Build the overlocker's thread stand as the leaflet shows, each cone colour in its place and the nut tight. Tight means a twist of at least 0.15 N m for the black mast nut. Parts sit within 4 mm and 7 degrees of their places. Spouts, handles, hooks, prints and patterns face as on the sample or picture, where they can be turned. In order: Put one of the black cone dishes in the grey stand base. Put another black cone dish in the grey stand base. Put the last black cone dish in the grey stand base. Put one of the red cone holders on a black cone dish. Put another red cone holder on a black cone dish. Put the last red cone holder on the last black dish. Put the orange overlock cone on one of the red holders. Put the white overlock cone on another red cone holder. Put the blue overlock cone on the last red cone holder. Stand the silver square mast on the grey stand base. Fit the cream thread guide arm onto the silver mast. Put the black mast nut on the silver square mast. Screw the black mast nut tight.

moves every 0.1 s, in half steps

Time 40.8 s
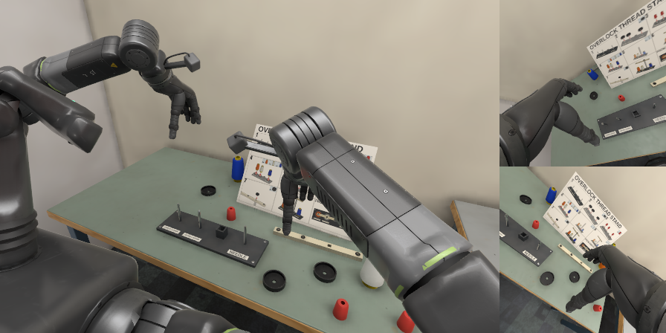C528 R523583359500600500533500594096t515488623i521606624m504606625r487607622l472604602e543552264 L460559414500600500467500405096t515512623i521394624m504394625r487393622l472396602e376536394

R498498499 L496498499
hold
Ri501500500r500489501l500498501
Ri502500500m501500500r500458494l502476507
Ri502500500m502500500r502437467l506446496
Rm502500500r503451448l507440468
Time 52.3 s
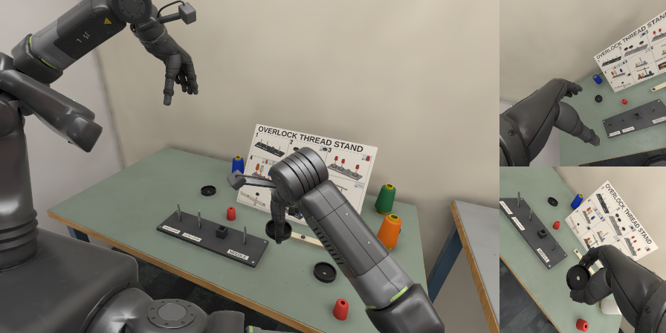C528 R518601368500600500507500600053t516510624i523578625m506578625r490543556l478542551e557595291 L460538414500600500467500405096t515512623i521394624m504394625r487393622l472396602e382529386

R467506525
R445512545t500516498i500492499
R430516559
R420520571
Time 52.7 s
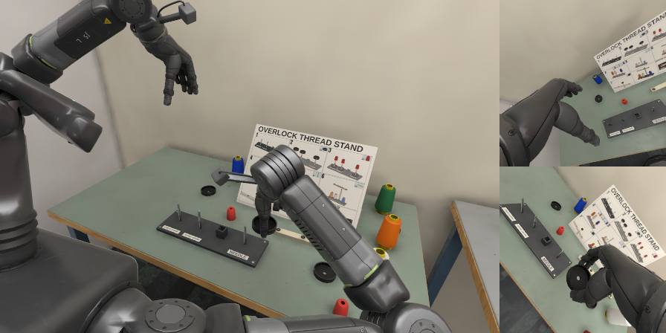C528 R509604376500600500507500600053t515510624i524578625m506578625r490543556l478542551e555599308 L460538414500600500467500405096t515512623i521394624m504394625r487393622l472396602e382529387

R412524574e470502612
R411524574e463494606
R413524573e454502603
R412526576e443512603
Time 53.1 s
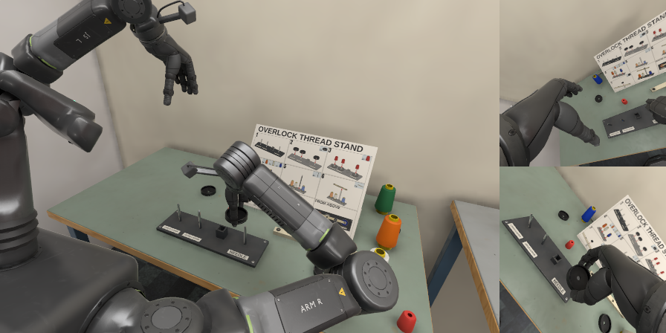C528 R491610392500600499507501600053t515510624i524578625m506578625r490543556l478542551e547600331 L460538414500600500467500405096t515512623i521394624m504394625r487393622l472396602e382529386

R414526577503500499500
R412526574
R415528573
R424526564
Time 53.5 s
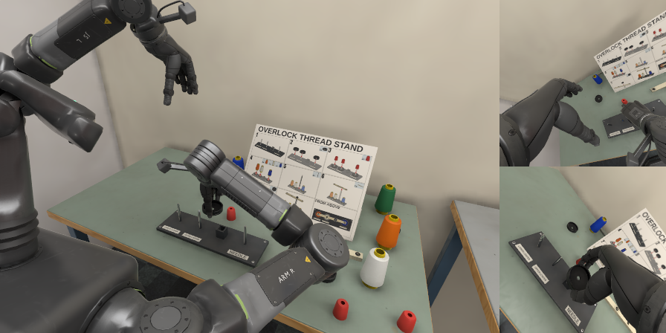C528 R473616407501600500507500600053t515510624i524578625m506578625r490543556l478542551e534602350 L460538414500600500467500405096t515512623i521394624m504394625r487393622l472396602e382529386

R438524553
R456518538t499516499
R474514523
R486508510
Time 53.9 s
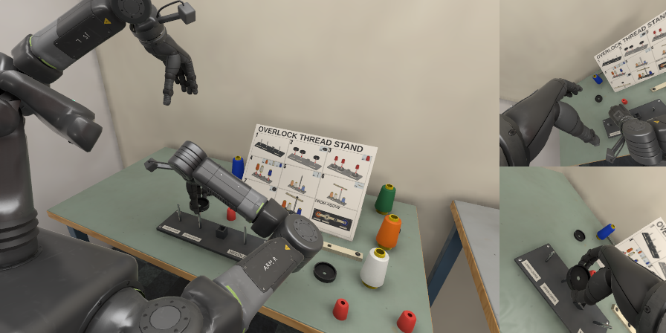C528 R464620416501600500507500600053t514510624i524577625m506578625r490543556l478542551e525604357 L459538414500600500467500405096t515512623i521394624m504394625r487393622l472396602e382528386

R492506504
hold
hold
hold
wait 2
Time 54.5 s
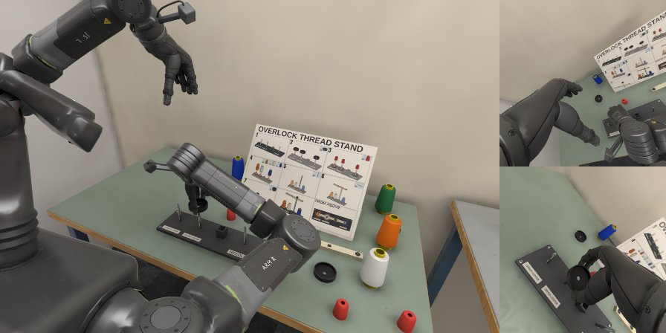C528 R463621417500600500507500600053t514510624i524577625m506578625r490543556l478542551e524604357 L459538414500600500467500405096t515512623i521394624m504394625r487393622l472396602e382528386

R501498498t502516498i499493499
hold
hold
hold
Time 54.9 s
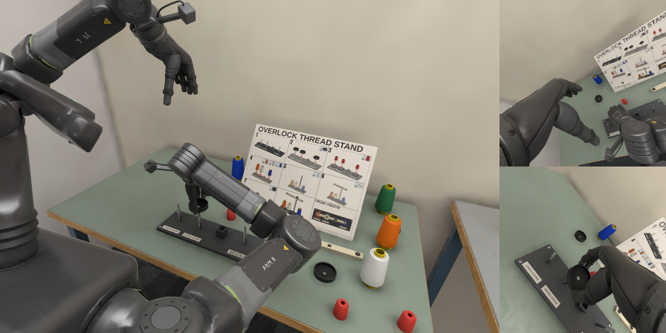C528 R463621417500600500507500600053t515510624i524578625m506578625r490543556l478542551e525605357 L459538414500600500467500405096t515512623i521394624m504394625r487393622l472396602e382529386

R499508497
R497520497
R497532497
R498538499
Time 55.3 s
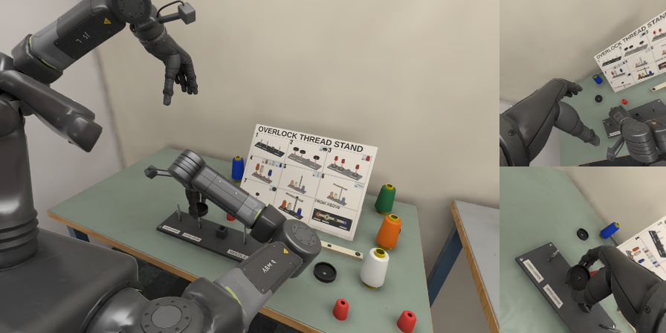C528 R463626417500600500507500600053t515510624i524578625m506578625r490543556l478542551e525607356 L459538414500600500467500405096t515512623i521394624m504394625r487393622l472396602e382529386

R500550500e506522487
R499558497
R499554497
R499544497t501512499i499495499m500494499
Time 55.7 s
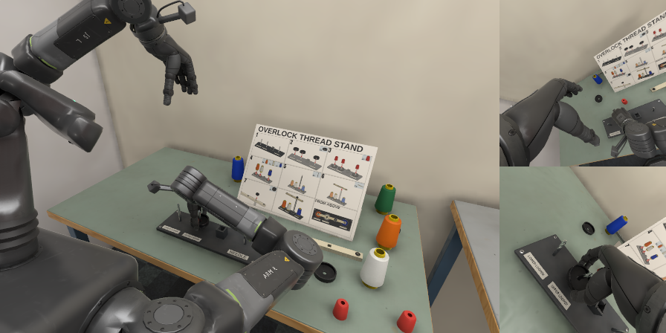C528 R463637417500600500507500600053t515510624i524578625m506578625r490543556l478542551e526612354 L459538414500600500467500405096t515512623i521394624m504394625r487393622l472396602e382529386

R498532499t500504500i500498500m500498500
R498522499t500499500i500501500m500501500
R498512499t500499500i500501500m500501500
R499502497500502500500t500499500i500502500m500502500
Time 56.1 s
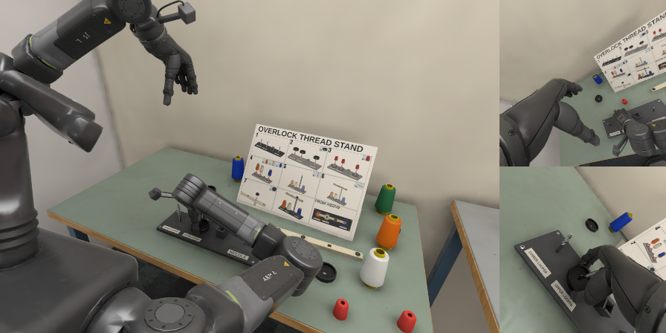C528 R463642417500600500507500600057t515508624i524579625m506580625r490543556l478542551e526615352 L459538414500600500467500405096t515512623i521394624m504394625r487393622l472396602e382529386

Rt500498500i500502500m500502500
Rt500495500i500507500m500507500r500499501l500499501
Rt500495500i500509500m500509500r500499502l500500503
Rt500498500r500500505l500499503
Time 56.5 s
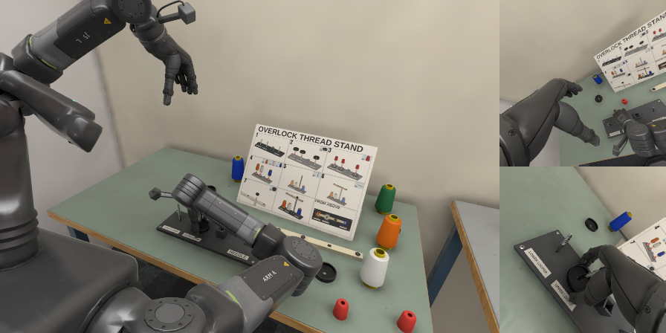C528 R463642417500600500508500600070t515503624i524587626m506588625r490542557l478542553e526615352 L459538414500600500467500405096t515512623i521394624m504394625r487393622l472396602e382529386

Rm500503500r500499504l501498506
R498488499r500498507l501499503
R498472499r500499505l500500503
R500448500r500500504l500500502
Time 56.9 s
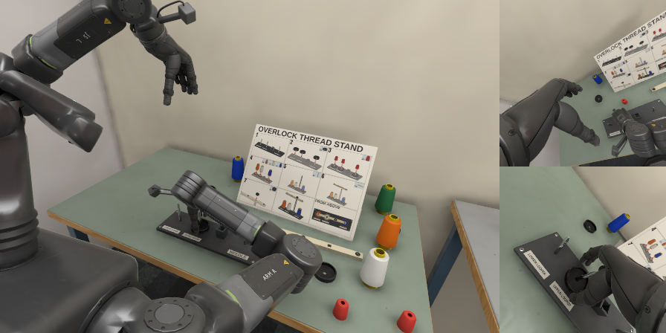C528 R463638417500600500508500600071t514504624i524589625m506589625r490540565l478540557e526614353 L459538414500600500467500405096t515512623i521394624m504394625r487393622l472396602e382529386

R500428500r500500502
R499416516t501499500i500502500m500502500
R498416544e479444533
R497430573t500499500l501499501e469446538
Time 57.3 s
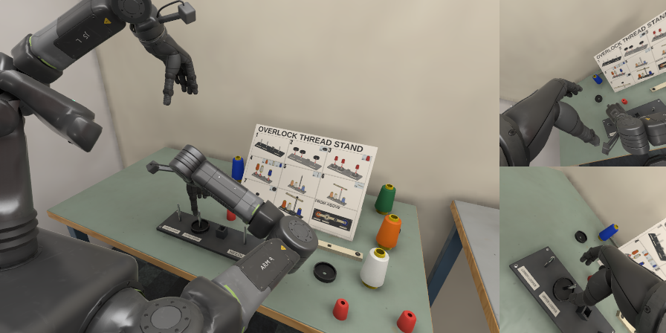C528 R463622423500600500508500600073t515503624i524591625m506591625r490540566l478540559e523606358 L459538414500600500467500405096t515512623i521394624m504394625r487393622l472396602e382528386

R497454594e460458539
R497480604e450472538
R500492609e445476534
R500502609e438478534
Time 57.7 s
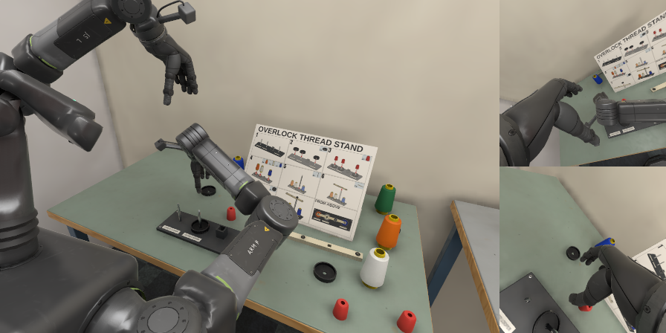C528 R462618445500600499508501600074t515503624i524591625m506591625r490540566l479539559e513598366 L459538414500600500467500405096t515512623i521394624m504394625r487393622l472396602e382528386

R498514609
R499526607
R496540602502498501500e417478530
R498550583e425474524
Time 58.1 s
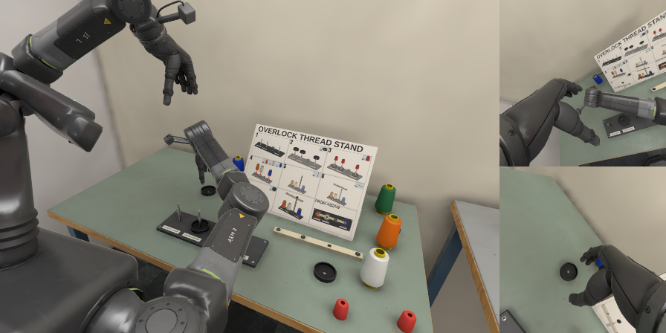C528 R461624466500600498507502600074t515503624i524591625m506591625r490540566l479539559e498593373 L459538414500600500467500405096t515512623i521394624m504394625r487393622l472396602e382528386

R500554559e441482514
R502550532e461494508
R503538516e480504504
R503524505e493504502
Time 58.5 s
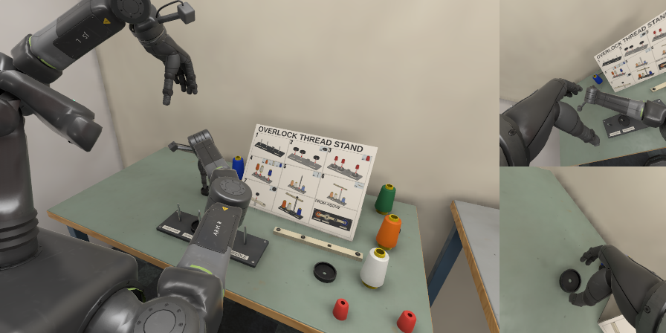C528 R462634473500600499507501600074t515503624i524591625m506591625r490540566l479539559e489591375 L459538414500600500467500405096t515512623i521394624m504394625r487393622l472396602e382528386

R500514500e496502499
R501506498
R501500496
hold
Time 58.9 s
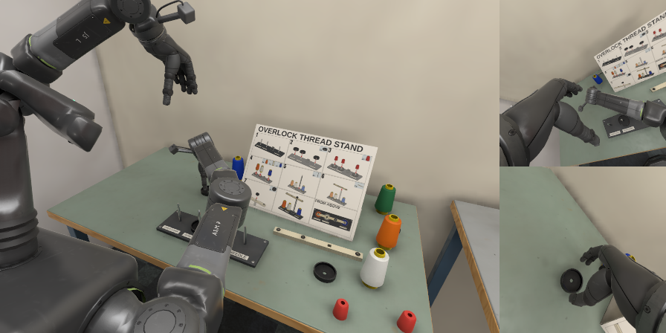C528 R462635473500600500507500600074t515503624i524591625m506591625r490540566l479539559e489591375 L459538414500600500467500405096t515512623i521394624m504394625r487393622l472396602e382528386

hold
hold
R501510496
R501522496502502501500t500504500i500497500m500497500e503504499
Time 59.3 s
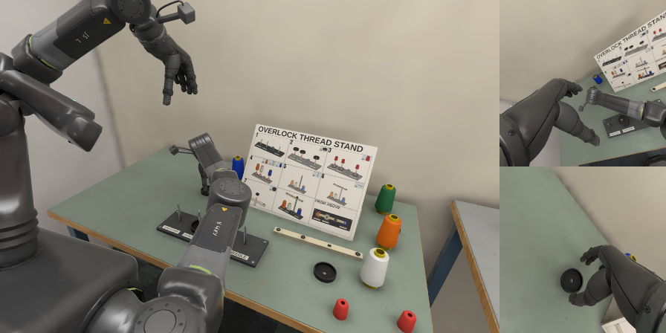C528 R462637473500600500507500600073t515503624i524591625m506591625r490540566l479539559e489591375 L459538414500600500467500405096t515512623i521394624m504394625r487393622l472396602e382528386

R501534496t500506500i500495500m500495500e503508499
R501532496t500506500m500495500
R499532496t500506500i500495500m500495500
R499522496t500505500i500495500m500495500
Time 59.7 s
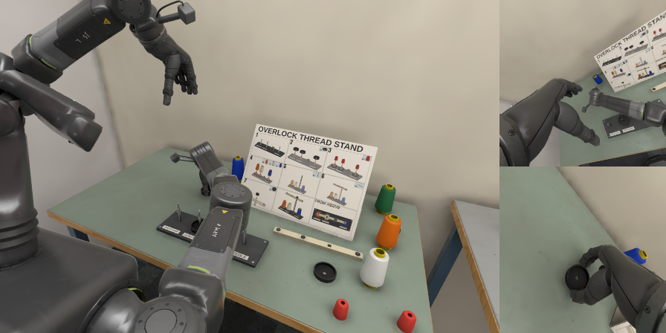C528 R462644473500600500508500600060t515510624i524584625m506585625r490540566l479539559e490594374 L459538414500600500467500405096t515512623i521394624m504394625r487393622l472396602e382528386

R499510497t500505500i500495500m500495500
Rt500504500i500495500m500495500
Rt500501500i500499500m500499500
Rt500507500i499498500m500498500r500500499l500500499
Rt501513499i499496500m500496499r500500497l500500497
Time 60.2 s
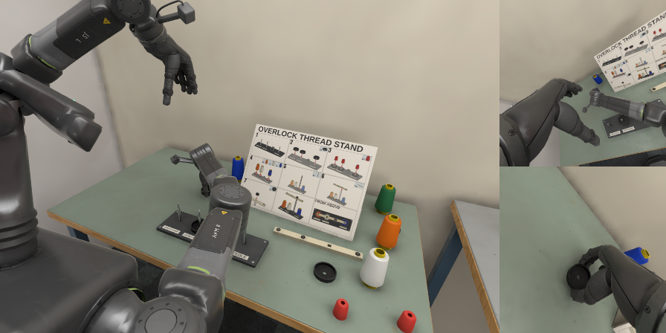C528 R462645473500600500508500600056t515511624i524581626m506582625r490540566l479539559e490594374 L459538414500600500467500405096t515512623i521394624m504394625r487393622l472396602e382528386

Rt501516499i499494500m500494499l501500497
Ri500493499r500500497l501501497
R499488496t501515498i500491499m500492498r500500497l501501498
R499474496r500500497l500501498
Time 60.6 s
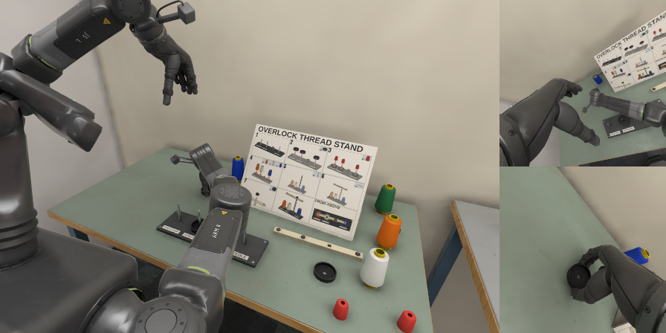C528 R462644473500600500508500600054t515513624i524581625m506582625r490540562l479540555e490594374 L459538414500600500467500405096t515512623i521394624m504394625r487393622l472396602e382528386

R499450496i499492499r500500497l500500498
R499428491
R492420474r500501497l500501498
R481426443e554464488
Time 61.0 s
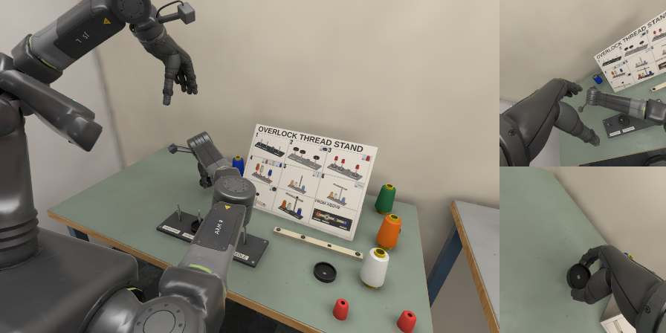C528 R461632471500600501508499600053t515513624i524581625m506581625r490540559l479540553e493589374 L459538414500600500467500405096t515512623i521394624m504394625r487393622l472396602e382528386

R474444420e567470482
R470458406m500493499r500501498l500501499
R467468403498500499500
R462474397
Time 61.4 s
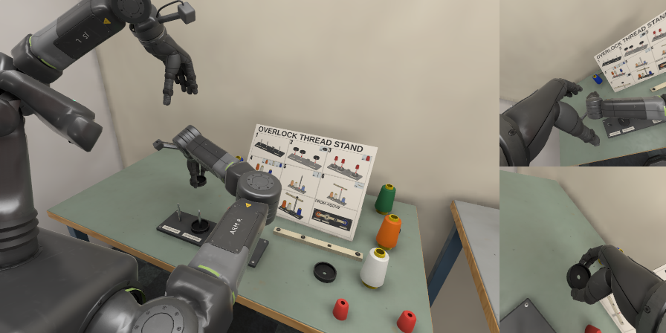C528 R455623453500600501508499600053t515513624i524581625m506582625r490542556l478542551e507584370 L459538414500600500467500405096t515512623i521394624m504394625r487393622l472396602e382528386

R463478400r499502499e535486484
R465484402e528486486
R468488412e521490488
R474494426e513496494
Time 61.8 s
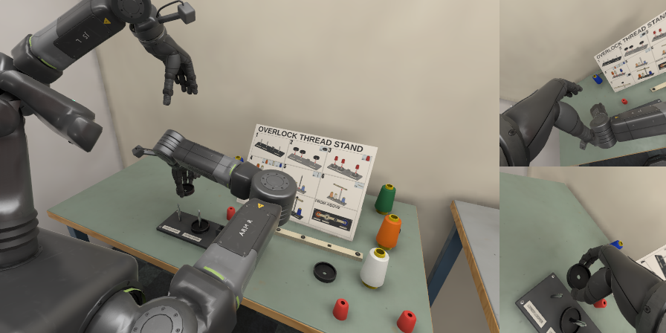C528 R448619434500600501508499600053t515513624i524581625m506582625r490543556l478542551e513581366 L459538414500600500467500405096t515512623i521394624m504394625r487393622l472396602e382528386

R480498445e508498496
R487504464
R492504480
R495506490
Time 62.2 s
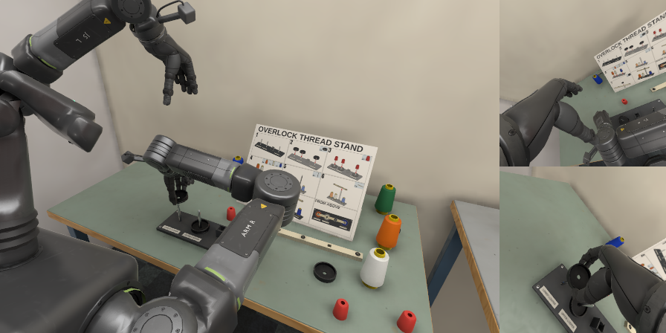C528 R445620426500600500508500600053t515513624i524581625m506582625r490543556l478542551e515581366 L459538414500600500467500405096t515512623i521394624m504394625r487393622l472396602e382529386

R497504495
hold
hold
hold
R497508497
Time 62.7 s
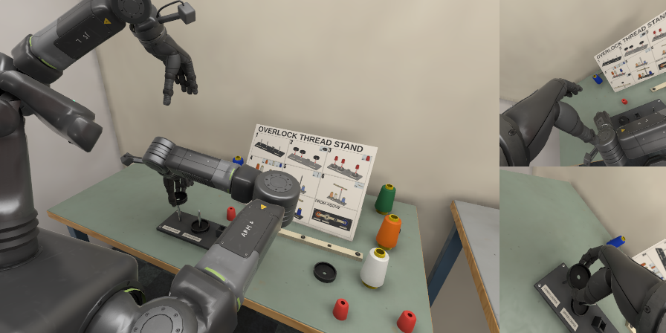C528 R445621425500600500508500600053t515513624i524581625m506582625r490543556l478542551e514581366 L459538414500600500467500405096t515512623i521394624m504394625r487393622l472396602e382529386

R496520494
R496532494
R499538497
R498550499
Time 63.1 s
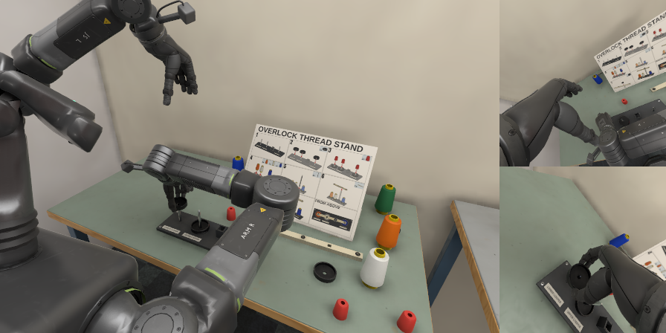C528 R445627425500600500508500600053t515513624i524581625m506582625r490543556l478542551e515585366 L459538414500600500467500405096t515512623i521394624m504394625r487393622l472396602e382529386

R499560497
R499556497e503528499
R499546497t501511499i499495500m500494500
R501532498t500504500i500498500m500498500
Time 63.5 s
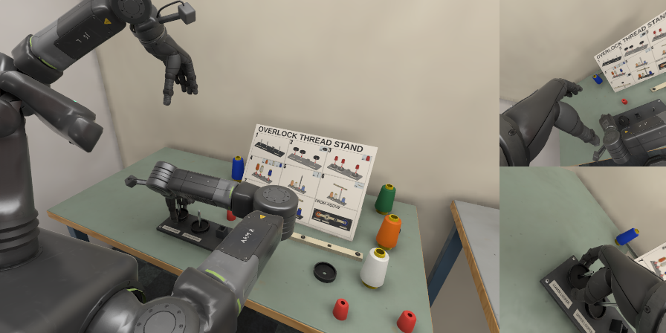C528 R445638425500600500508500600054t515513624i524581625m506582625r490543556l478542551e515591366 L459538414500600500467500405096t515512623i521394624m504394625r487393622l472396602e382529386

R499524497t500499500i500501500m500501500
R500510500t500499500i500501500
Rt500498500i500502500m500502500
Rt500498500i500502500m500502500
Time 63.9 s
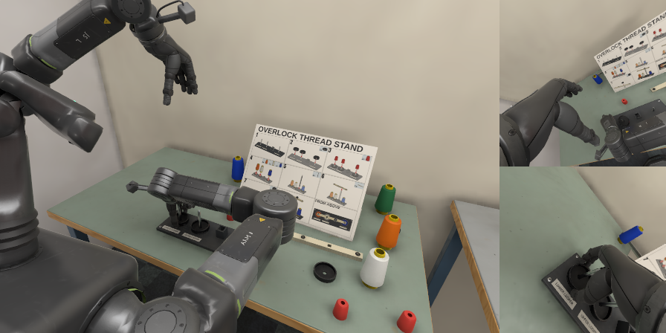C528 R445642425500600500508500600058t515511624i524583625m506583625r490543556l478542551e515593366 L459538414500600500467500405096t515512623i521394624m504394625r487393622l472396602e382529386

Rt500494500i500505500m500505500r500499501l500499501
R499498497t500494500i500506500m500505500r500499502l500500503
Rr500498506l500499504
R499498497r500499504l501497504
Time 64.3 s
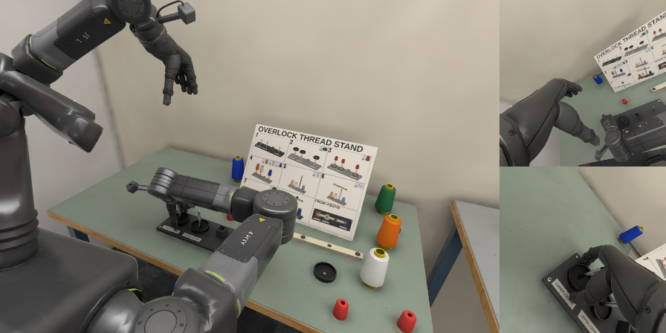C528 R445642425500600500508500600069t515505624i524589625m507589625r490542559l478541554e515593366 L459538414500600500467500405096t515512623i521394624m504394625r487393622l472396602e382529386

R501488498r500499507l501498504
R501470498l501499503
R506448496r500499503
R518432489500496500500r500500501l501500502
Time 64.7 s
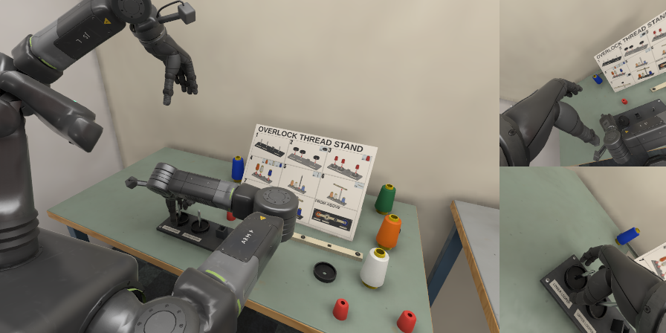C528 R445637424500600500508500600070t515504624i524589625m507589625r490540565l478539558e515590366 L459538414500600500467500405096t515512623i521394624m504394625r487393622l472396602e382529386

R543434478500494500500r500500501e542464474
R573454465500494500500l500500501e571474452
R595474453500494500500t500498500i500502500m500502500e587490434
R605488450500494500500e591502420
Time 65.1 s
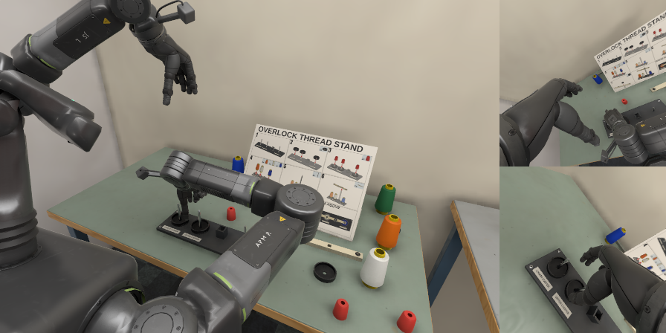C528 R458627418500600500504500600071t515504624i524590625m507589625r490540566l478539560e528585357 L459538414500600500467500405096t515512623i521394624m504394625r487393622l472396602e382528386

R605496450500492500500e586506412
R602498451500492500500e579506406
R603500450498492499500
R603502450498494499500
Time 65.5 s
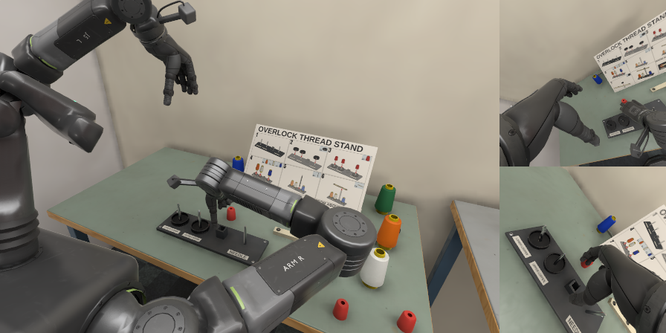C528 R480627408500600501498499600074t515502624i524591625m507591625r490540566l478539560e545586338 L460539414500600500467500405096t515512623i521394624m504394625r487393622l472396602e382529386

R602502451500494500500
R602504451500492500500
R603506450498492499500e538502384
R602506451498494499500e529498387
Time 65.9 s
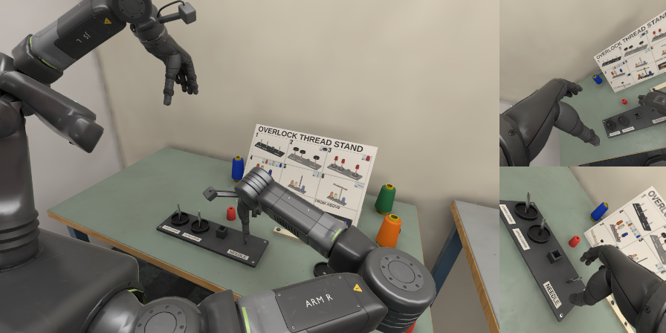C528 R502628398500600500493500600074t515502624i524591625m507591625r490540566l478539560e555588314 L460538414500600500467500405096t515512623i521394624m504394625r487393622l472396602e382529386

R598504452500494500500e518500392
R602506451500492500500e509502396
R602506451500492500500
R602508451501494498500
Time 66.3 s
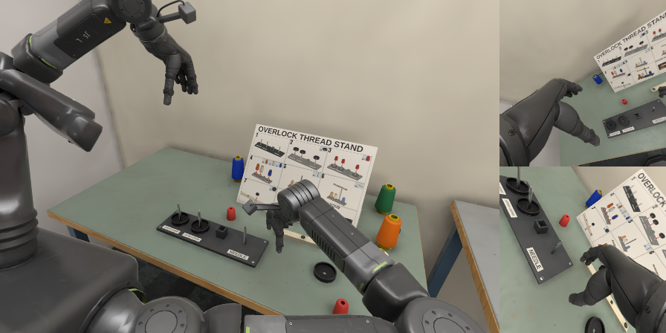C528 R523629389499600500488499599074t515502624i524591625m507591625r490540566l478539560e557588293 L460538414500600500467500405096t515512623i521394624m504394625r487393622l472396602e382528386

R600512451499494497500
R600512453498492499500
R592510457500492500500
R578510462
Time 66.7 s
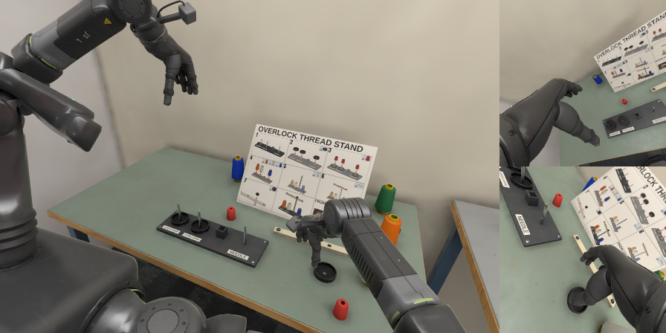C528 R543632379499600500483500599074t515502624i524591625m507591625r490540566l478539560e556588278 L460538414500600500467500405096t515512623i521394624m504394625r487393622l472396602e382528387

R558510471501496498500
R536510480
R521508488
R508504494500498500500
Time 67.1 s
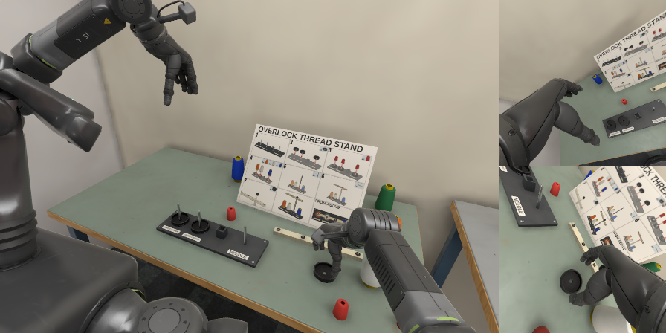C528 R553635375500600500481500598074t515502624i524591625m507591625r490540566l478539560e555587274 L460538414500600500467500405096t515512623i521394624m504394625r487393622l472396602e382528387

R503502497
hold
hold
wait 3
R496496501
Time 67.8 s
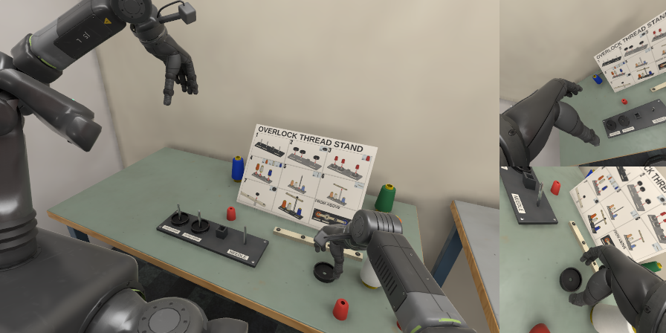C528 R553636375500600500481500598074t515502624i524591625m507591625r490540566l478539560e555587274 L460538414500600500467500405096t515512623i521394624m504394625r487393622l472396602e382528387

hold
R496496501
hold
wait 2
R498510499
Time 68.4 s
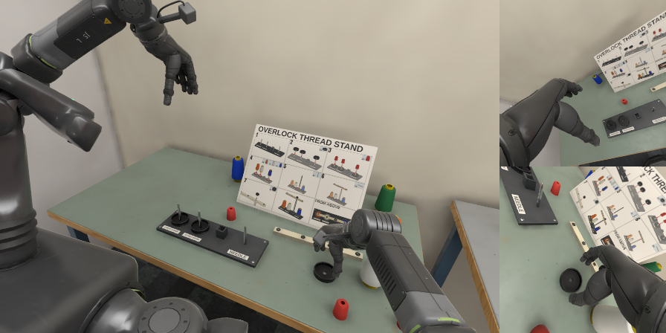C528 R553635375500600500481500598074t515502624i524591625m507591625r490540566l478539560e555587274 L460538414500600500467500405096t515512623i521394624m504394625r487393622l472396602e382528387

R499522497498502499500t500502500i500497500m500497500
R499532497t500505500i500495500m500495500
R498534499i500495500m500495500
R498530499t500504500i500495500m500495500
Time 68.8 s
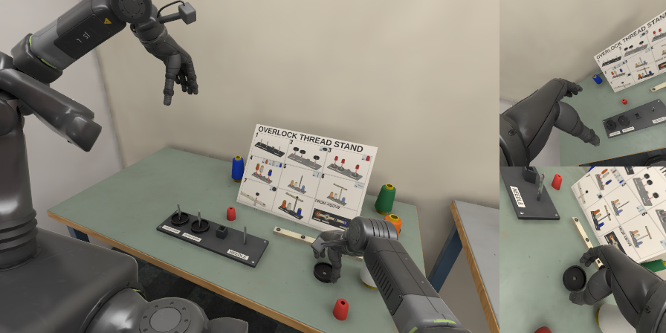C528 R553642375500600500481500598065t515506624i524587625m507586625r490540566l478539560e555588274 L460538414500600500467500405096t515512623i521394624m504394625r487393622l472396602e382528387

R498520499t500504500i500495500m500495500
R498508499t500504500i500495500m500495500
Rt500504500i500495500m500495500
Rt500504500i500495500m500495500
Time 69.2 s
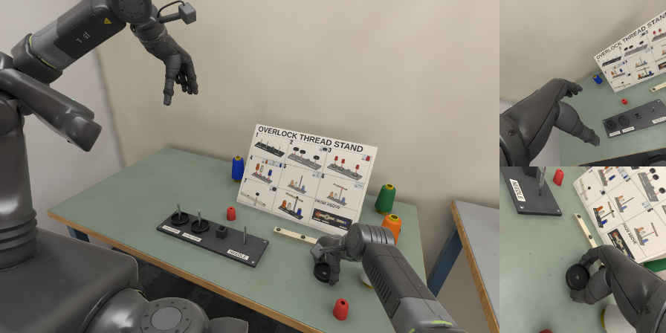C528 R553645375500600499481500598056t515510624i524581625m506580626r490540566l478539560e555588275 L460538414500600500467500405096t515512623i521394624m504394625r487393622l472396602e382528387

Rt500501500i500499500m500499500
Rt501507500i499498500m500498499r500500499l501500499
Rt501513499i499496500m500496499r500500497l501500497
Rt501516498i499493499m500494498
R498488499r500500497l501500497
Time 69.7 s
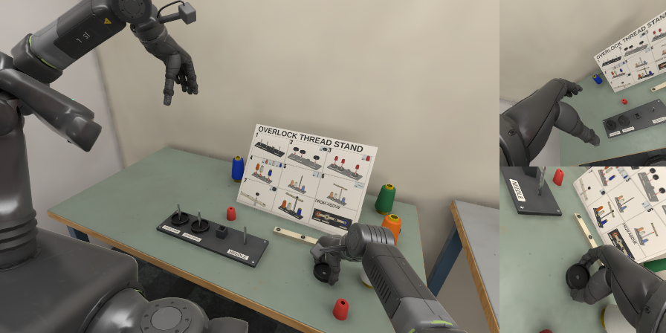C528 R553645375500600499481500598054t515512624i524581626m506580625r490540564l479539557e555588275 L460538414500600500467500405096t515512623i521394624m504394625r487393622l472396602e382528387

R499470497t500515498i499491499m500491498r500500497l501501497
R489450503
R469438511r500500497l500500498
R444436524l500500498
